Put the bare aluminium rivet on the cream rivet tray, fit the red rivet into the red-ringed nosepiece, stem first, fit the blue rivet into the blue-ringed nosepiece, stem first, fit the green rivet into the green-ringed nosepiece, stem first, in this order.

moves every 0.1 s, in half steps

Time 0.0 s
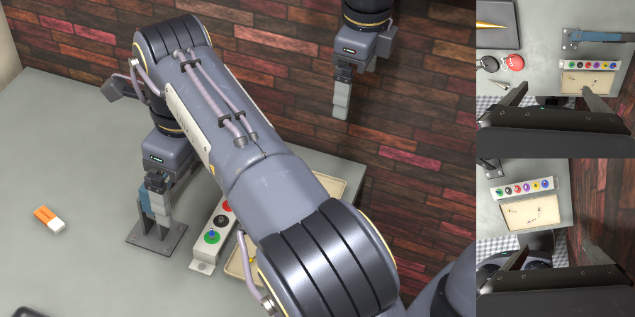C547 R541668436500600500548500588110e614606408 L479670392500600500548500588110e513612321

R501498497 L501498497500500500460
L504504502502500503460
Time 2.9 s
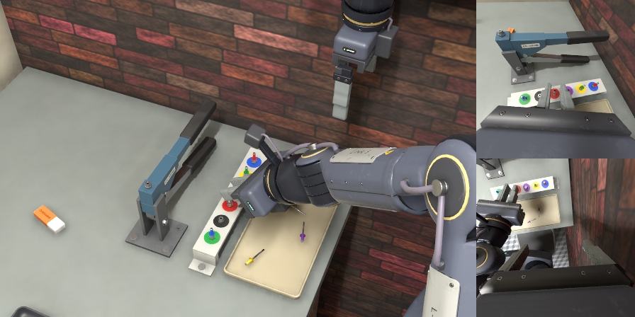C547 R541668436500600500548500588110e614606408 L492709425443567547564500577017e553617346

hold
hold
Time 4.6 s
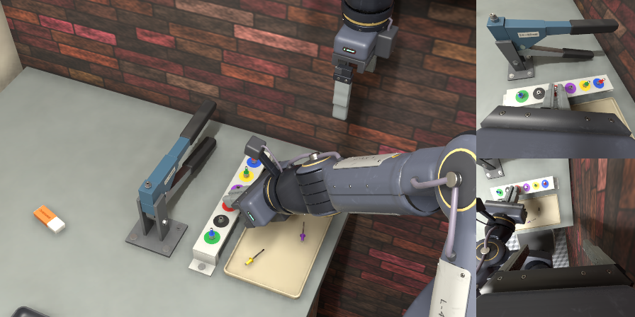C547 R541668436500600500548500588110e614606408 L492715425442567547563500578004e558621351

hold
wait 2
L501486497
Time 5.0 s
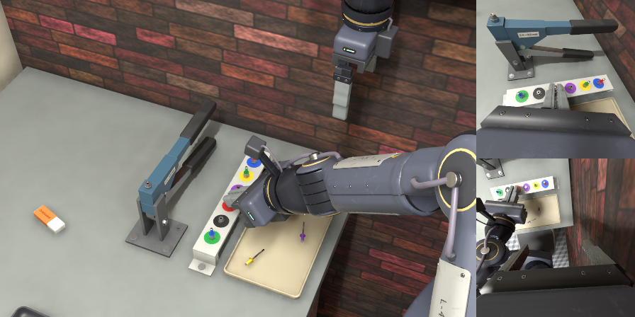C547 R541668436500600500548500588110e614606408 L492715425442567547563500578004e558621351

L501470497
L501448497
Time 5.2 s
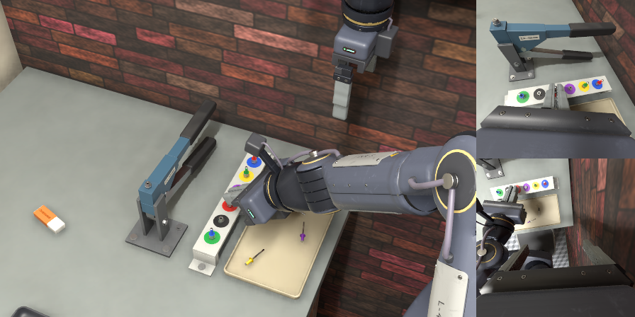C547 R541668436500600500548500588110e614606408 L492713425442567547563500578004e556619349

L501440497499502498500
L508458493489502490500
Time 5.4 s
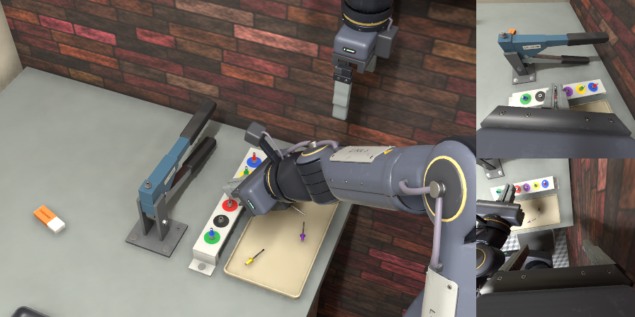C547 R541668436500600500548500588110e614606408 L492707424443567547563500577004e551615344

L515484489480504482500
L520500486474506476500
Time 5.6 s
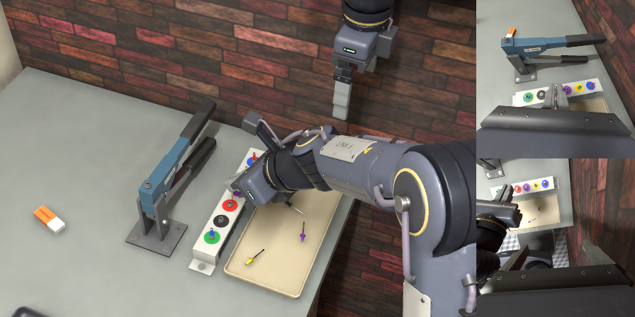C547 R541668436500600500548500588110e614606408 L493705424447573543564502577004e541613340

L523502484472506472500
L525502483472506472500
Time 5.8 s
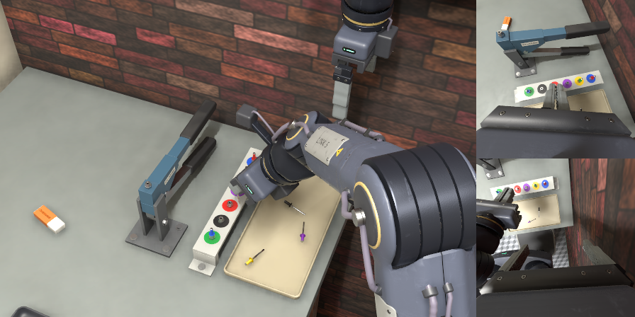C547 R541668436500600500548500588110e614606408 L496705422455582536566503575004e532613337

L524504486472506472500
L524506486473506474500
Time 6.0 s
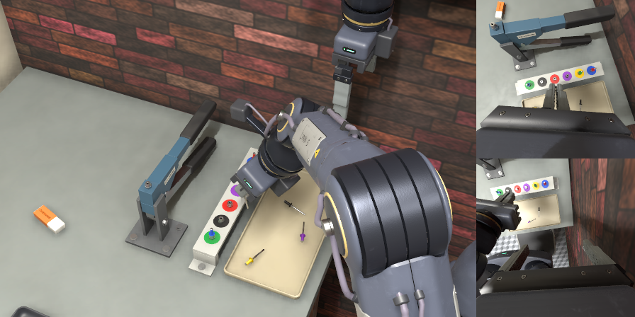C547 R541668436500600500548500588110e614606408 L498705421464589528568504573004e526614337

L523506484473506474500
L523504484473506474500
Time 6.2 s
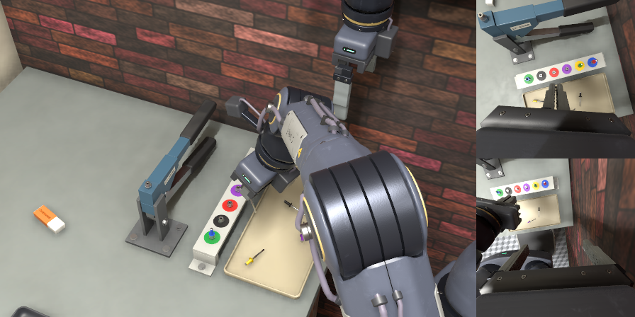C547 R541668436500600500548500588110e614606408 L501706419473594520570505572004e522616338

L521506485472506472500
L520512486472508472500
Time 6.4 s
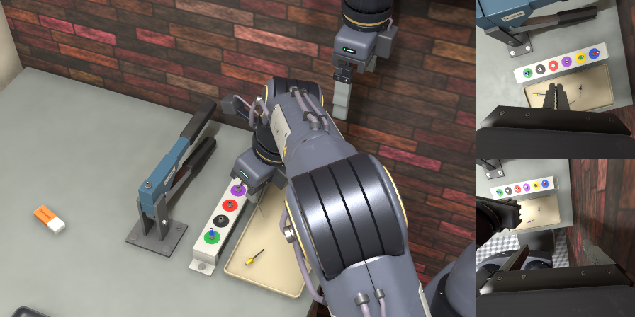C547 R541668436500600500548500588110e614606408 L503707418482598511572505570004e519618340

L518518487472508472500
L519520489473506474500
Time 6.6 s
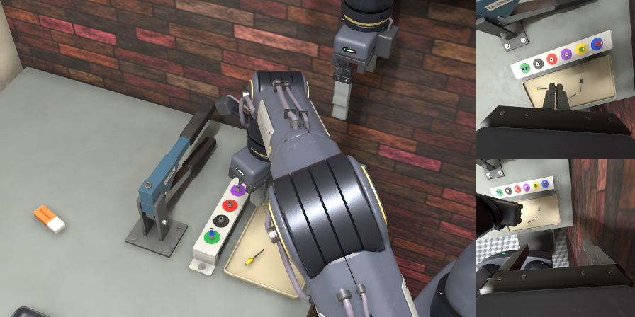C547 R541668436500600500548500588110e614606408 L505709417492600502574505567004e515622343

L517522490473504474500
L516524488473506474500
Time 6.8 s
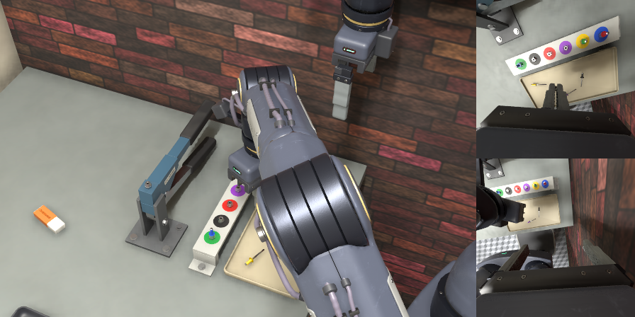C547 R541668436500600500548500588110e614606408 L506711416502600492576504565004e513627347

L515526489473506474500
L516524488473506474500
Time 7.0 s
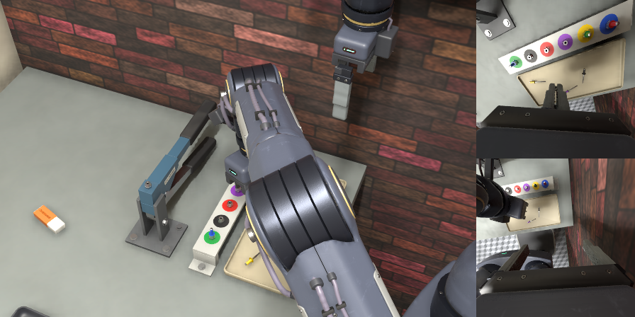C547 R541668436500600500548500588110e614606408 L508714415511598482578503563004e511632352

L515524489473506474500
L516524488473506474500
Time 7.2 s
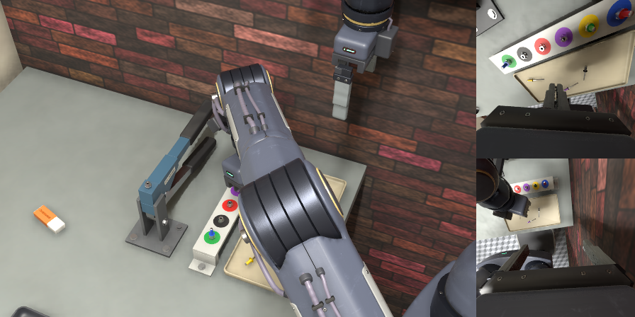C547 R541668436500600500548500588110e614606408 L509716414519594472579502561004e509638356

L515522489475504477500
L511516491481504483500
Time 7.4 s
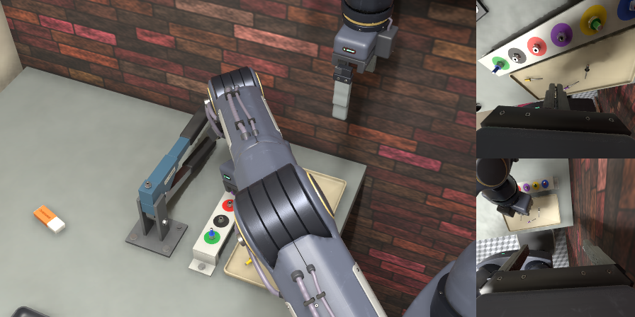C547 R541668436500600500548500588110e614606408 L511718413526589464580501560004e508645360

L508510493488502488500
hold
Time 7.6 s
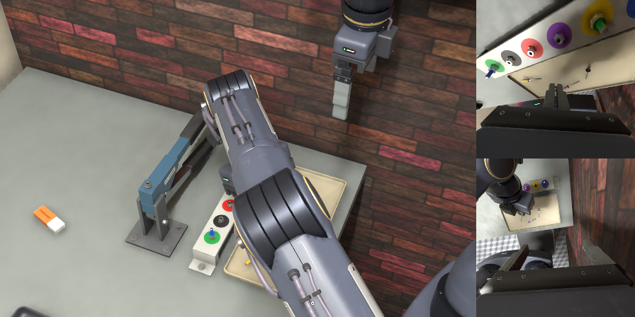C547 R541668436500600500548500588110e614606408 L512720413530586459581500559004e508649362

hold
hold
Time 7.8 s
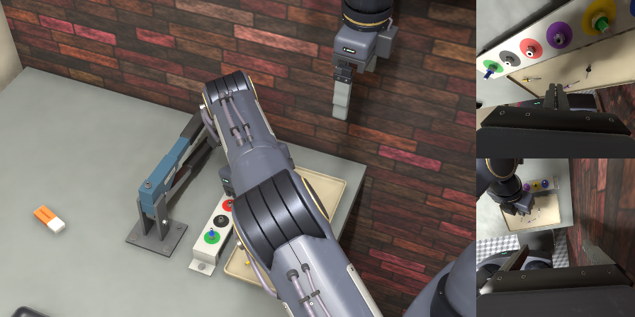C547 R541668436500600500548500588110e614606408 L512720413531586459581499559004e508649362

L501504497
L501508497
